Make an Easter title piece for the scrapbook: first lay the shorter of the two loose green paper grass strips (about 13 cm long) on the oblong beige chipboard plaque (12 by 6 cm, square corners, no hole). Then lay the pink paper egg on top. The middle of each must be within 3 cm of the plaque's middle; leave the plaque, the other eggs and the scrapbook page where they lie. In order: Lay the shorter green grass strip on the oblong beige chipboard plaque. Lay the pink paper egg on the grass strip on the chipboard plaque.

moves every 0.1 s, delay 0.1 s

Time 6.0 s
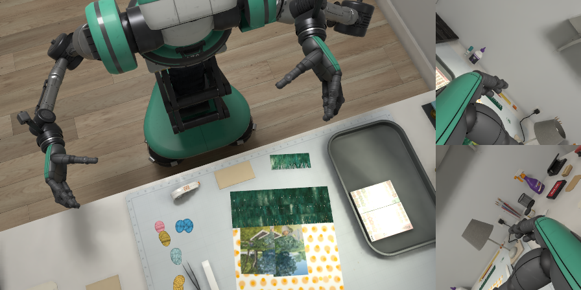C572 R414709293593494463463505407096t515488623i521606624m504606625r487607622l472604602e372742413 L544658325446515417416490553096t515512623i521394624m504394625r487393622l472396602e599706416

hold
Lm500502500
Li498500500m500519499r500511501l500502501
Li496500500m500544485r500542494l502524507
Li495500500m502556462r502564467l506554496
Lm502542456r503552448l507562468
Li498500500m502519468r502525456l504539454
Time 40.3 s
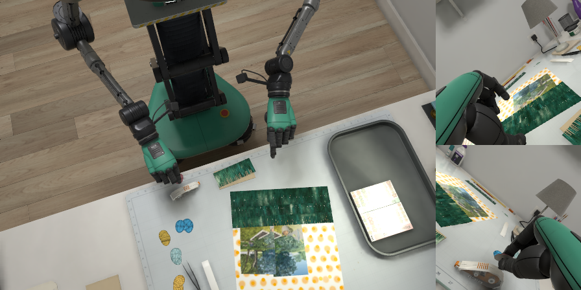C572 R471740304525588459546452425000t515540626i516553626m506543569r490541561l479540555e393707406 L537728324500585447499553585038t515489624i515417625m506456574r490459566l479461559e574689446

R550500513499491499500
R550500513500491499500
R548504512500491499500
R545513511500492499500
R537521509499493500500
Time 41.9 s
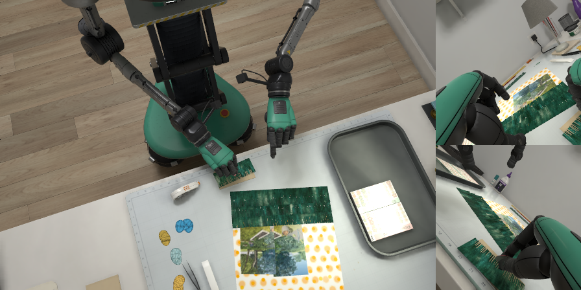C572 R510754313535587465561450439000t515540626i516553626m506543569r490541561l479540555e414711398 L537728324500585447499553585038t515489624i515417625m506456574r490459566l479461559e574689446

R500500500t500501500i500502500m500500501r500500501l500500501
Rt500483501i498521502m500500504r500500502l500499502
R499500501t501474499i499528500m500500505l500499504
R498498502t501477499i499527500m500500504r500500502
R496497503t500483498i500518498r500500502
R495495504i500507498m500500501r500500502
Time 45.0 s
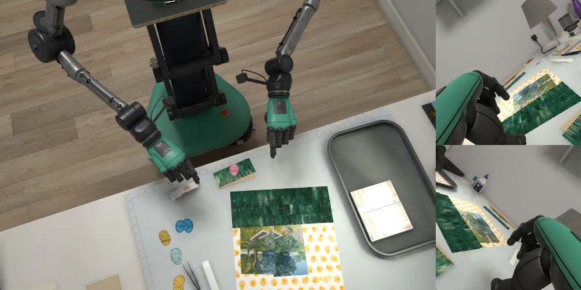C572 R478730304536585462560448439037t515511625i515583625m506543574r490540566l478539559e382701391 L537728324500585447499553585038t515489624i515417625m506456574r490459566l479461559e574689446

done
